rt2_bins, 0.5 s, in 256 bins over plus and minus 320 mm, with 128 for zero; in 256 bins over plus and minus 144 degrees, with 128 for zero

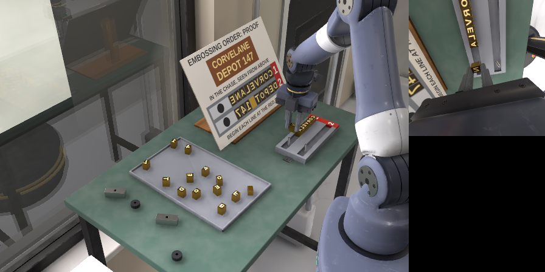R 303 -364 77, 1 1 -100, -96 27 -1, 19. Base. Camera 212 780 874, 25 -76 -60, -95 -30 -2

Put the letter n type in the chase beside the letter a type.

0 125 121 118 128 128 125 221 128 128 128
